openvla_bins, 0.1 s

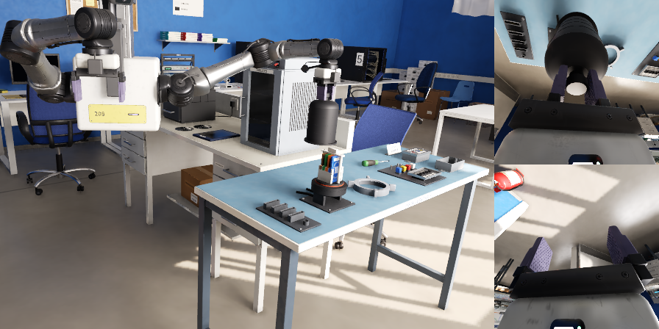R -371 -173 1017, -5 95 30, 99 0 17, 94. L 295 -257 1520, -5 95 30, 78 -16 61, 31. Base. Camera 575, 5 -95 -30

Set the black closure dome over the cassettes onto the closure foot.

128 128 128 128 128 128 255 131 125 110 128 128 128 3 128 128 128
